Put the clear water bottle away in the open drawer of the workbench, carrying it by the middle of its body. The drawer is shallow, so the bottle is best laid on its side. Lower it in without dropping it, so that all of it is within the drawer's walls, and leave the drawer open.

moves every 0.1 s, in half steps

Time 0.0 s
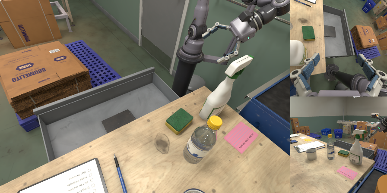C548 R566580383427568497463464586106

hold
R496502507495502497500
R487504518489504491500
R480506525483506485500
R477508526476506481500
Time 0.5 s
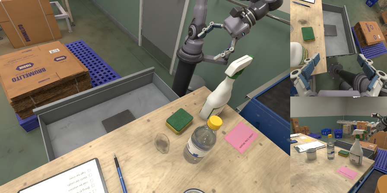C548 R563581387432573492464476590106

R478508522474508477500
R478508517474510477500
R476508509474510477500
R476510502475510476500
R475510494475512476500
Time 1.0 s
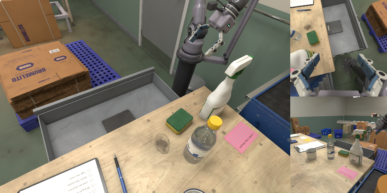C548 R556584390449583478471507595106

R475510487475512476500
R475510480478512475500
R476510474478514475500
R476508469478514475500
R477510465479514473500
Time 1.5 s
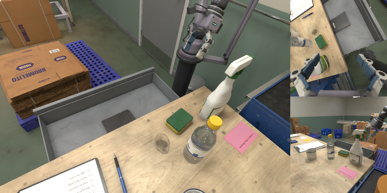C548 R550587383466587465488533594106

R479510461479514473500
R478510459481514474500
R478510456482514472500
R479510454482514472500
R480510453483516474500
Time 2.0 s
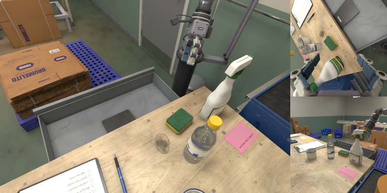C548 R544590371483586453511550586106

R479510450484516472500
R482510449485516470500
R482510449485516470500
R482510449487516471500
R484510448488516469500
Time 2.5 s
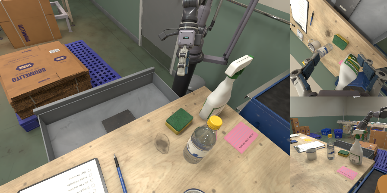C548 R538593357498582442539554575106

R487510448488516469500
R487510448490516470500
R489510449491516469500
R491510450491518469500
R492510451494518468500
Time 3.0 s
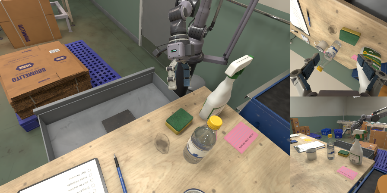C548 R535596343511574434565544561106

R494510452495516469500
R497508454495518469500
R503508457496518467500
R506508459498518468500
R508508463500518469500
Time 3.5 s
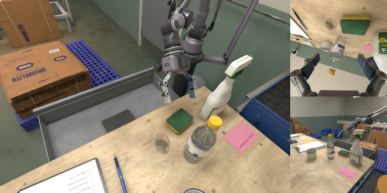C548 R535598331521567429585523547106

R514508466501518471500
R514506469503520469500
R517506473504518474500
R516506477504514481500
R514504485503508488500
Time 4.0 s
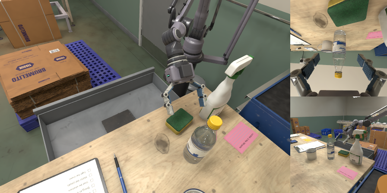C548 R539600323525564427594501533106

hold
hold
R500502496500500500500
R509510477
R520520456
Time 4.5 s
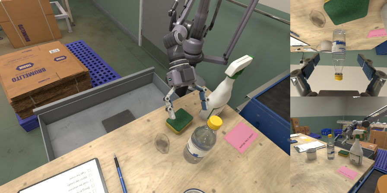C548 R541601319526563427595500533106

R526526441
R527528437
R525528440
R520524447500500500488
R515518460
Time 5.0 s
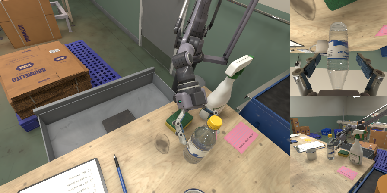C548 R547609303526563427595500533095

R509512473
R506506487
hold
hold
R499500502500500500460
R499500502500500500460
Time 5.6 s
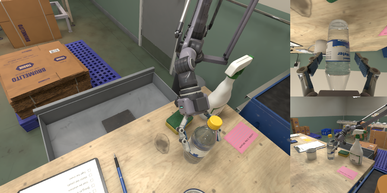C548 R548610301525563427595500533094

R500500500500500500460
R500500500500500500467
hold
hold
hold
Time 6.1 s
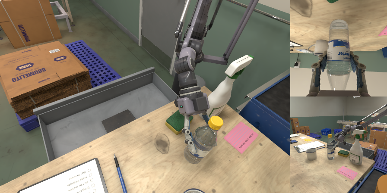C548 R548610301525563427595500533059

R502502501500500500492
hold
hold
R501488498
R498476499502500501500
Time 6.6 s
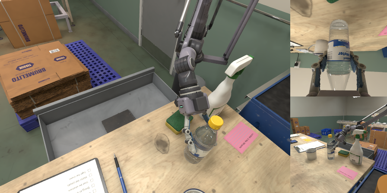C548 R548609301525563427595500533058

R487466502499500506500
R477462507497502512500
R464464509495502520500
R453468511494502529500
R446474516496500533500
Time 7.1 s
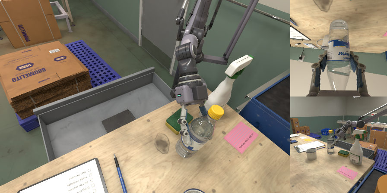C548 R540600303514565425594515531058

R441480520498500534500
R432484524499502537500
R426490530501502538500
R424498533504500535500
R421504534507500535500
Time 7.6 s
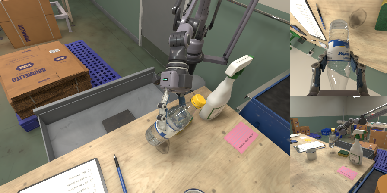C548 R522597310492567426583545532058

R417508536509500536500
R413510539512500535500
R412514540514500534500
R411520542517500534500
R411524542518500532500
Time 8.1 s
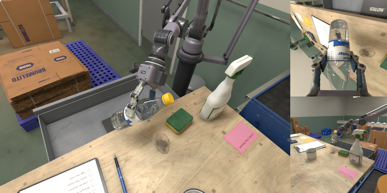C548 R498601321470569434565565539058

R411528539519498530500
R411532539522498530500
R412534540525500529500
R415538540526498527500
R417542536527498525500
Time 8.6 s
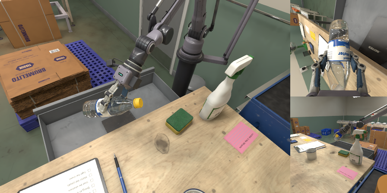C548 R474611333452571449545570556058

R417544534529498522500
R420546531530498520500
R424550529533498520500
R429552525534496518500
R435556519534496514500
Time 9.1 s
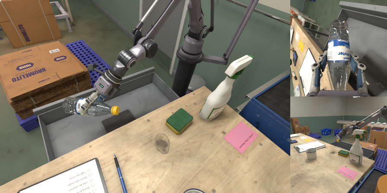C548 R452624341440574469531557576058

R441560516535496512500
R448560508534496509500
R454562503535496507500
R460564497536496506500
R465564495536494503500
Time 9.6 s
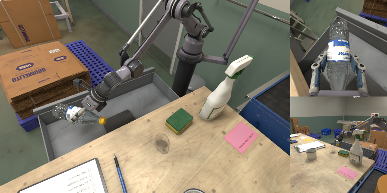C548 R438642343435576492524531592058

R471562494533494499500
R475556494527496498500
R481550496520496498500
R487546499515496498500
R493536500
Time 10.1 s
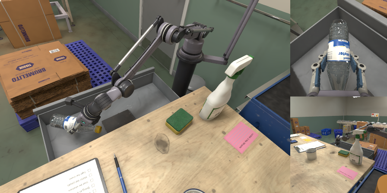C548 R431657342437577507521507598058

R498526499
R500514500
hold
hold
hold
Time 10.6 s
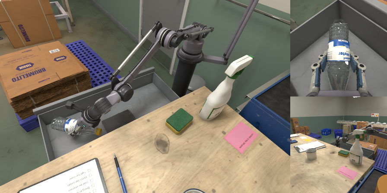C548 R431662343437577508520507598058

R501500498
R501504498
R501508498
R500510500
R500510500
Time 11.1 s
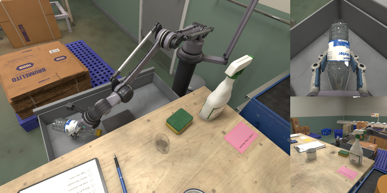C548 R431663342437577508520507598058

R500508500
R500506500
R502506501
R502506501
R500498500
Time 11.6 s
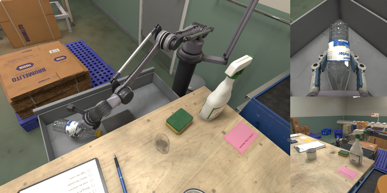C548 R431665342437577508520507598058

hold
hold
hold
hold
hold
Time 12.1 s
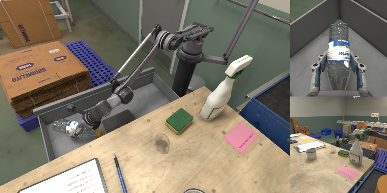C548 R431665342437577508520507598058

R500500500500500500524
hold
hold
hold
hold
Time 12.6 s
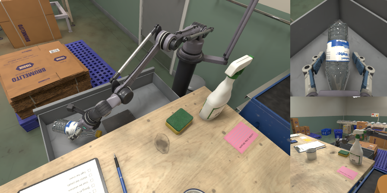C548 R431665342437577508520507598083

R507488500
R515470498
R525448494
R530432493
R537420492
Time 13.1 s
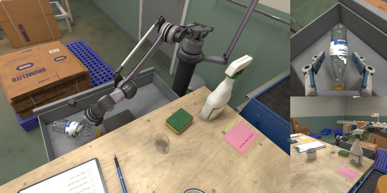C548 R436655341437577508520507598083

R542412493
R542410493
R539412493502500501523
R537420492
R532432494
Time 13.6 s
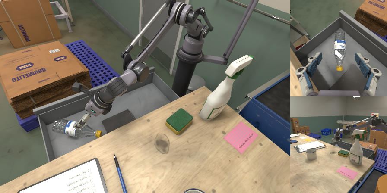C548 R447631339437577508520506598105

R521450496
R514466497
R508482498
hold
hold
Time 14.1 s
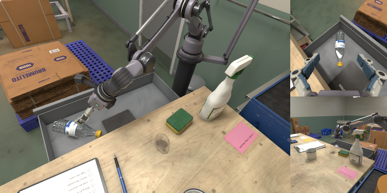C548 R451623338437577508520506598105

hold
hold
hold
hold
hold
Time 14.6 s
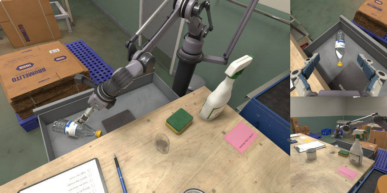C548 R451623338437577508520506598106

hold
hold
hold
hold
hold
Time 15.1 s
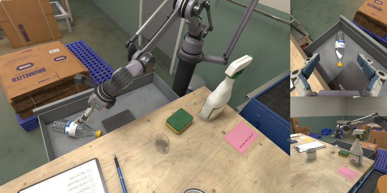C548 R451623338437577508520506598106

done
